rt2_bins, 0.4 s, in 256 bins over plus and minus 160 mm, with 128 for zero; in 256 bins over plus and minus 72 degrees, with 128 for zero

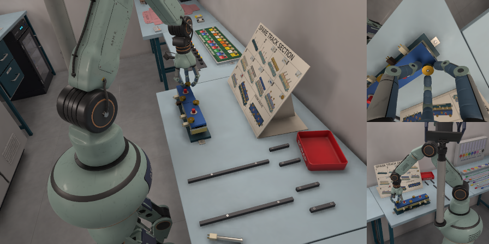R 321 359 89, 0 1 -100, 93 37 0, 30, tips 0 -23 147, 20 11 146, -20 11 147. Base. Camera 179 -620 677, 7 77 -63, 97 -20 -13

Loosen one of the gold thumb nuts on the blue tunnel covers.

0 128 128 128 128 128 39 202 128 128 128 128 128 128 128 128 128 128 128 128
